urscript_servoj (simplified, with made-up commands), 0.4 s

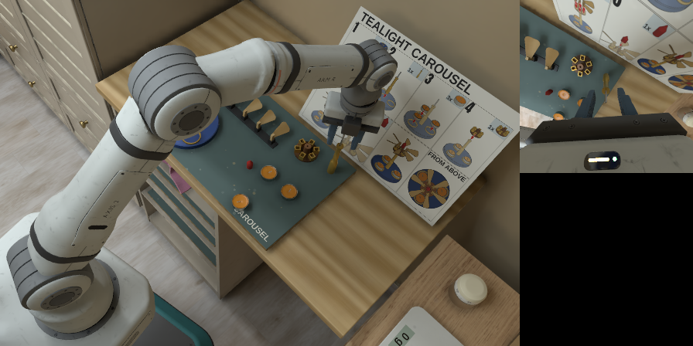R joints 26 34 79 0 67 -48, 610 -267 137, 0 0 -100, 38 -93 0, 41. Torso joints 432. Camera 3 -403 938, 46 25 -85, 56 -83 7
servoj([0.4528, 0.5979, 1.3776, 0.0018, 1.1669, -0.8406])
rq_move(161)
set_torso([0.432])

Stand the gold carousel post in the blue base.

servoj([0.4534, 0.6360, 1.4335, 0.0023, 1.0706, -0.8416])
